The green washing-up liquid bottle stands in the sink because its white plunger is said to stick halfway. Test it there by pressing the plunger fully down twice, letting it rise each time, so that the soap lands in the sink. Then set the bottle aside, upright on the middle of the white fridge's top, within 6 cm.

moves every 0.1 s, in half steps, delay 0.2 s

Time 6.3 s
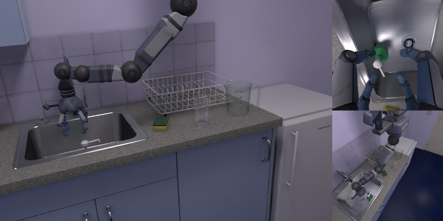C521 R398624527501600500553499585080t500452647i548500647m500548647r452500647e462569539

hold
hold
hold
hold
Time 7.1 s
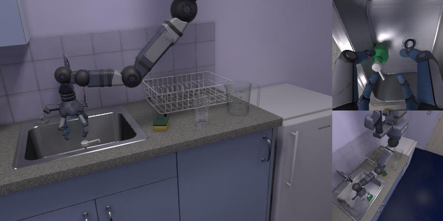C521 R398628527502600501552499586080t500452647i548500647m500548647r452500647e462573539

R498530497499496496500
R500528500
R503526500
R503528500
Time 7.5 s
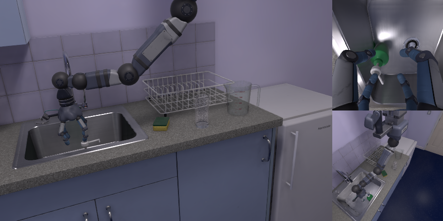C521 R397633527506600500547497588080t500452647i548500647m500548647r452500647e459571538

R503530500501500502500
R504530502
hold
R506524501
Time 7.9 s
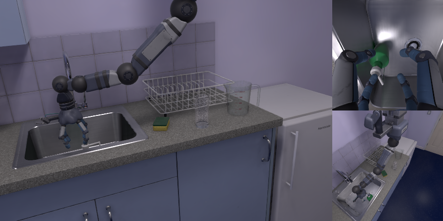C521 R397637527507600500547497588080t500452647i548500647m500548647r451500645e458570537

Rr501499503
hold
Rr500499504
R504522505
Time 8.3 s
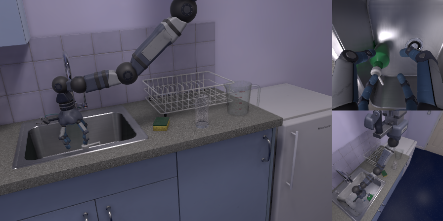C521 R397637526508600499546497589080t500452647i548500647m500548647r452501644e458569537

Rr500498505
hold
R504522505r499498504
R502514506
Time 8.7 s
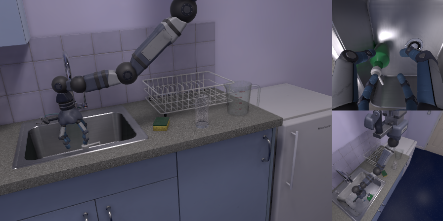C521 R397637526508600499546497589080t500452647i548500647m500548647r452501646e458569537

R499504506
R496490505r499498503
R495482504504502505500r500498502
R497482502
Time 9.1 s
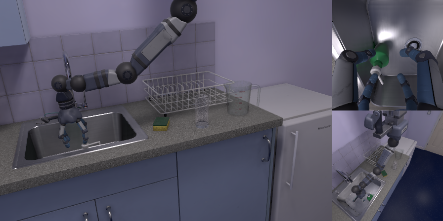C521 R396635527508600499547497588080t500452647i548500647m500548647r451501648e458569537

R498484501r502498500
R501490502r502499499
Rr501501498
R500500500r500501498
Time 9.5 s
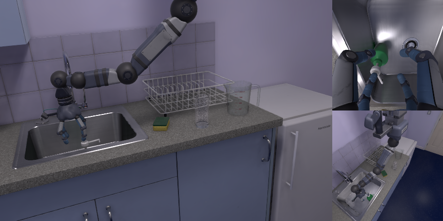C521 R396632527506600500548497588080t500452647i548500647m500548647r451499650e458569538

Rr500501498
hold
R503508498
R505514496500498500500
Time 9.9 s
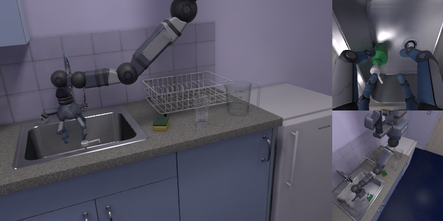C521 R396631527506600501548497588080t500452647i548500647m500548647r452499647e458570538

R505520496
R503522498
R504524499
R504528502
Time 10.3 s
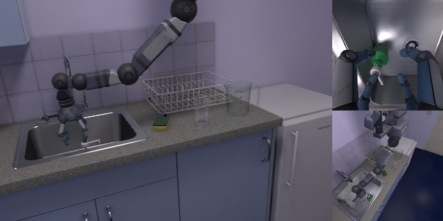C521 R396634527506600501547497588080t500452647i548500647m500548647r452500646e459570538

R504530502r499500501
R504528502
R506524501
Rr500500503
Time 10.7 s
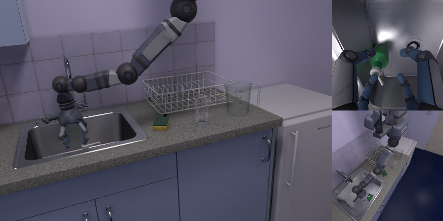C521 R396637527507600500547497588080t500452647i548500647m500548647r452500645e458570538

Rr499499504
R505522504
hold
Rr498499504
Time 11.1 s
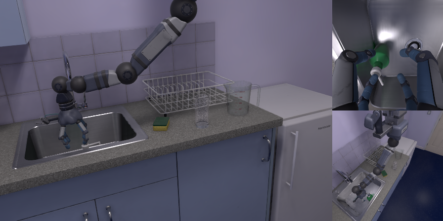C521 R396637526507600499546497589080t500452647i548500647m500548647r453501645e458569537

Rr498499505
R504518505
R502510506r497499504
R499498506504506505500
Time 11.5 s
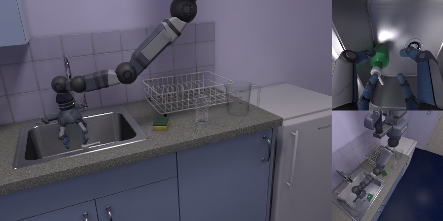C521 R396637526508600499545497589080t500452647i548500647m500548647r453501646e458569537

R496486505r497498502
R498480504t500504500i496500500m500496500r506499500
R498476501t500507500i493500500m500493500r511499498
R511476494501498502500t500510500i490500500m500490500r514500498
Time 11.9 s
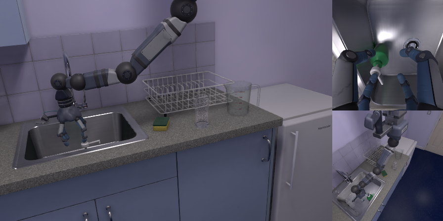C521 R396633527507600500547497588080t500452647i548500647m500548647r450500649e457569538

R526478485498496501500t500511500i489500500m500489500r513500499
R543494478497492502500t500511500i488500500m500488500r506500500
R549514476496492501500t500505500i494500500m500494500r506500500
R541538482497494500500i498500499m500498499r503500499
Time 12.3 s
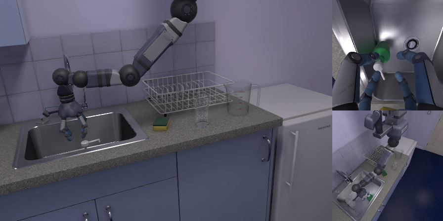C521 R399629525505600500546498589057t500465647i537500647m500537647r465500647e460572538

R524554489t500504499i494500498m500494498r509500498
R512560496500498500500t500501500i498500500m500498500r501500500
R505554496t500503499i496500499m500496499r504500499
R500544497t500499501i501500501m500501501r498500501
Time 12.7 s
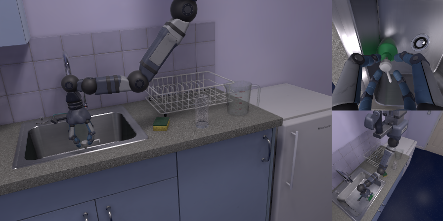C521 R407637522505600498542499591045t500470646i530500646m500530646r472500646e468578537

R499534498t500499500r498500500
R500522500
R500510500
hold
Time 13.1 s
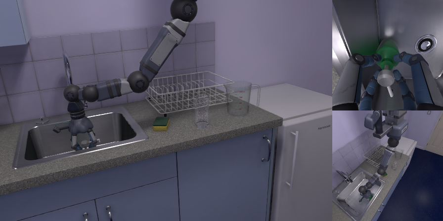C521 R407646521505600498542499591044t500470647i530500646m500530646r471500647e469578535

hold
hold
R502502499t500503500i496500500m500496500r503500500
R503504498500498500500t500504500i495500500m500495500r504500500
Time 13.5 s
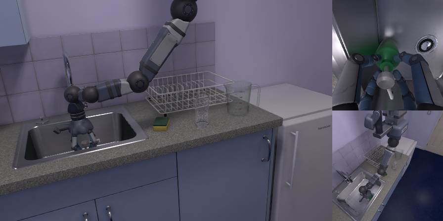C521 R407647521505600498542500591045t500469646i530500647m500530647r470500646e469578535

Rt500504500i495500500m500495500r504500500
Rt500504500i495500500m500495500r504500500
Rt500504500i495500500m500495500r504500500
Rt500504500i495500500m500495500r504500500
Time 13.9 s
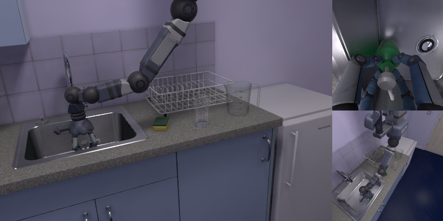C521 R407647521505600498541499591037t500473646i526500647m500526647r473500646e469578534

Rt500504500i494500500m500494500r505500500
Rt500499500i499500499m500499499r505500500
Rt500504498i492500496m500492496r506500497
Rt500513493i480500489m500480489r518500490
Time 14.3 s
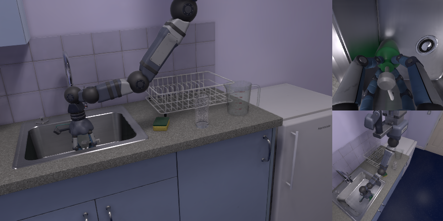C521 R407647521505600498541500591029t500477647i522500648m500522648r477500647e469578534

Rt500517492i474500486m500475487r523500487
hold
Rt500516492i474500486m501475486r524501487
Rt500518490i471499484m502472484r527501484
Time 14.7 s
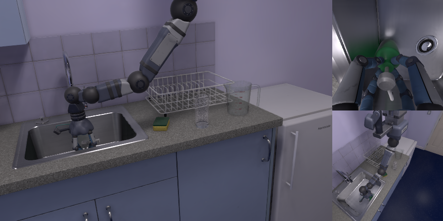C521 R407647521505600498541500591026t500478646i522500646m499520646r478499646e469578534

Rt500521489i469500482m502469482r530501482
Rt500522488i467500480m501468480r531500481
hold
hold
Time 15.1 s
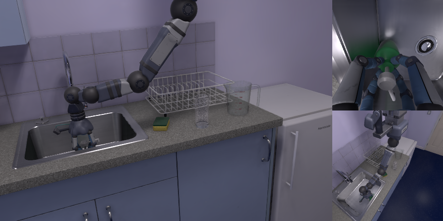C521 R407647521505600499541499591026t500479646i521499646m500520646r479500646e469578534

hold
R504488499
R502472499
R488444497
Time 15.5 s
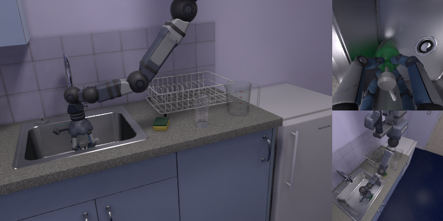C521 R407647521504600499541499591026t500479646i521499646m501520646r479501645e469578534

R470420493497500502500
R457406490i467502480m499468480r530498482
R455398486498502504500
R449396486498502504500
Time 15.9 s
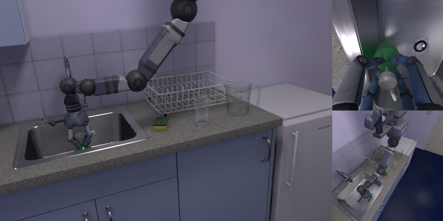C521 R404637520504600498541500591026t500479646i521499646m501520646r479501645e467577536

R449400486498500504500
R449402486498500504500
R451400484498500504500
R451400482500500503500
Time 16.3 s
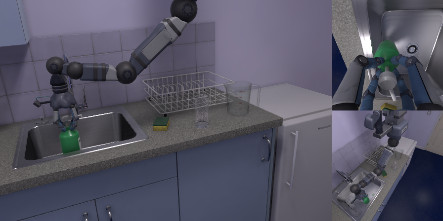C521 R394617517501600497541502591026t500479646i521500646m501520646r479500645e457568533

R453400480501500504500
R456400481
R458400481500498503500
R463396478
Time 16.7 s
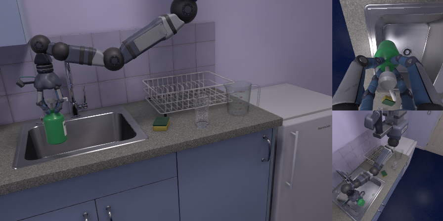C521 R383593513498600497541504591026t500479646i521500646m501520646r479500645e447553530

R471396474500498500500
R482402476503496498500
R495414476504496495500
R506438481
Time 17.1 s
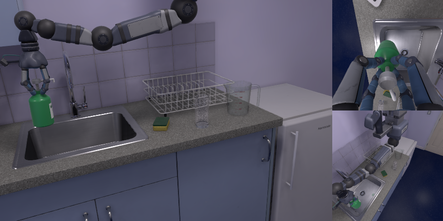C521 R376574509497600497540504591026t500479646i521500646m501520646r479500645e439532527

R508460487500498497500
R506482495
hold
R500498500502500499500
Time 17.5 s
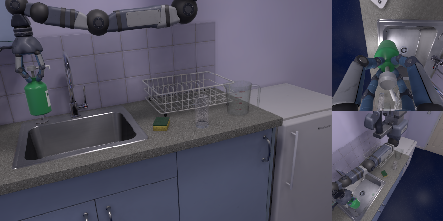C521 R377561505500600499538501592026t500479646i521500646m500520646r479500645e438517524

Ri468503480m498468480r530498481
hold
hold
B494500498
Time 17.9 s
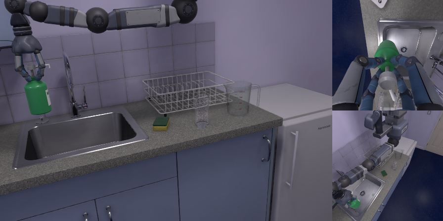C521 R377560505501600499538500593026t500479646i521500646m500520646r479500645e438515524

B484500495
B472500491
B461500487
B451499483
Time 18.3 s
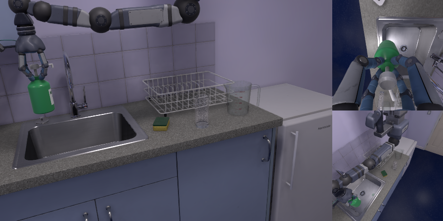C521 R380560508501600499539500592026t500479646i521500646m500520646r479499645e440515525

B444498481
B438498480
B435497479
B433496478
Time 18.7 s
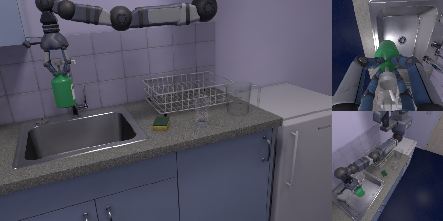C521 R398560523501600499543500590026t500479646i521500646m500520646r479499645e457515537

B434495478
B437495479
B443496481
B450497483
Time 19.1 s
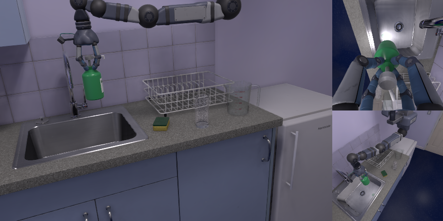C521 R420560540501600499548500587026t500479646i521500646m500520646r479499645e483515552

B459497486
Ri468501480m500468480 B469497489
B480498493
B490500497
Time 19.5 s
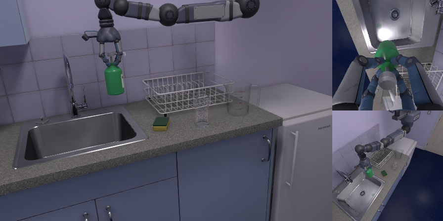C521 R442560556501600499553500585026t500479646i521500646m500520646r479499645e503515564

B493499499
B487497497
B475494495
B463491493
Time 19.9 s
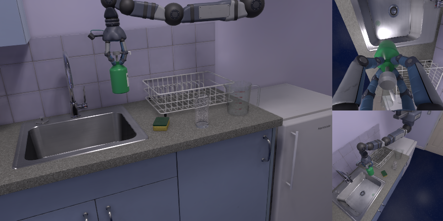C521 R446560559501600499554500584026t500479646i521500646m500520646r479500645e509515566

R501498502 B454489491
B446487489
B440486488
B436485487
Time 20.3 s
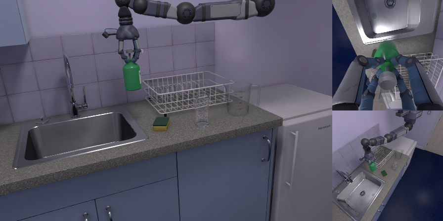C521 R458560568501600499556500583026t500479646i521500646m500520646r479500645e522515574

B435485487
B436485487
B438486488
B442487488
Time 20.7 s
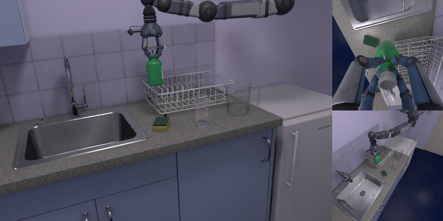C521 R487560586501600499559500581026t500479646i521500646m500520646r479500645e547515588

B448488490
B456490491
B466492493
B476495495
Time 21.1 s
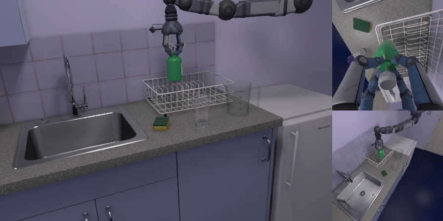C521 R510560600501600499562500579026t500479646i521500646m500520646r479500645e571515600

B488497498
B494498499
B491497499
B480494499
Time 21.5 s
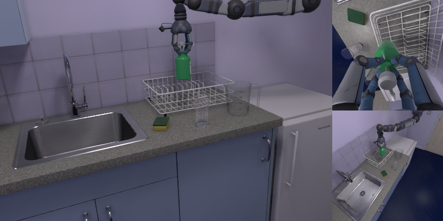C521 R518560604501600499563500578026t500479646i521500646m500520646r479500645e582515605

B468490498
B458486497
B450483497
B443482497
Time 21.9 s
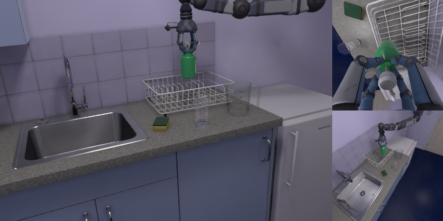C521 R525560608501600499563500578026t500479646i521500646m500520646r479500645e590515608

B439481496
B436480496
B436479496
B438480496
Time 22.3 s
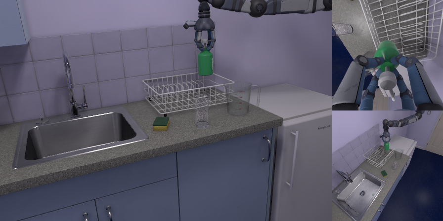C521 R552560620501600499564500577026t500479646i521500646m500520646r479500645e612515619

B442481496
B447483497
B454486497
B463489498
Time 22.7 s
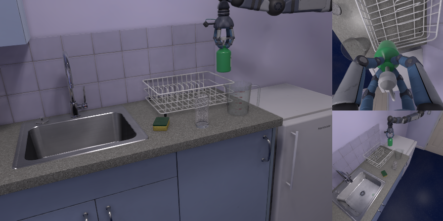C521 R577560632501600499565500576026t500479646i521500646m500520646r479500645e639515630

B474491498
B485494499
B493498500
B492498500
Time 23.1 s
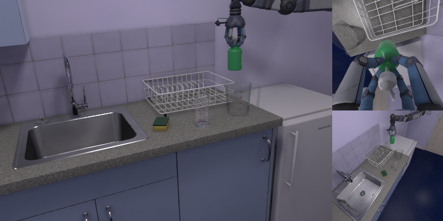C521 R592560639501600499565500576026t500479646i521500646m500520646r479500645e655515637

B484495501
B472490502
B461487503
Rm500469481r530500482 B452484503
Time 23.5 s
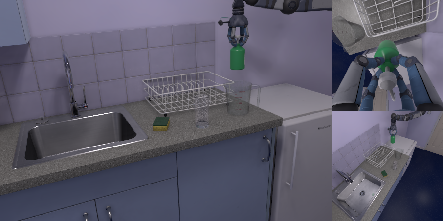C521 R597560640501600499565500576026t500479646i521500646m500520646r479500645e659515639

B445482503
B440480503
B437480504
B436479504
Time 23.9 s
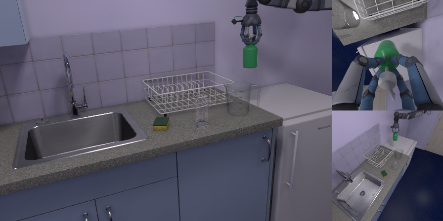C521 R614560646501600499565500576026t500479646i521500646m500520646r479500645e678515645

B437479504
B440480504
B445482504
B452485503
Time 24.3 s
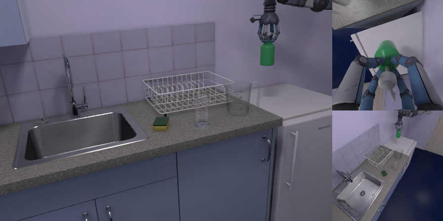C521 R644560656501600499564500577026t500479646i521500646m500520646r479500645e705515655

B461487502
B471490502
B481494501
B492498501
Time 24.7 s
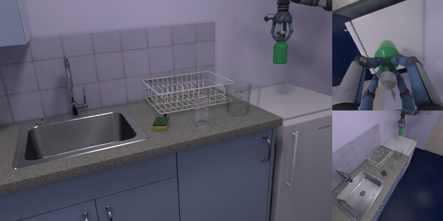C521 R663560663501600499563500578026t500479646i521500646m500520646r479500645e726515663

hold
hold
hold
hold
